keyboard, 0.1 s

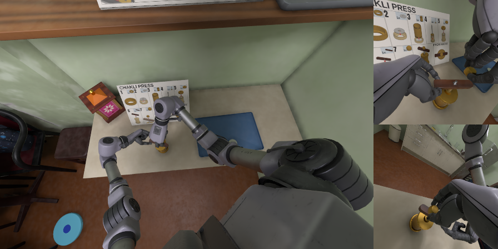R -128 712 185, -5 100 0, -33 -2 -94, 18, tips 15 30 124, 22 63 126, 5 62 125, -12 43 56, -28 40 51. L -209 764 197, 69 70 -21, -15 -14 -98, 5, tips 14 -33 123, 22 -62 125, 5 -45 63, -12 -43 56, -28 -40 51. Base. Camera 913, 0 93 36, 100 0 0

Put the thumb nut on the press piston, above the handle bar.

R> a8 f4 s1 l1 x15 L> x5
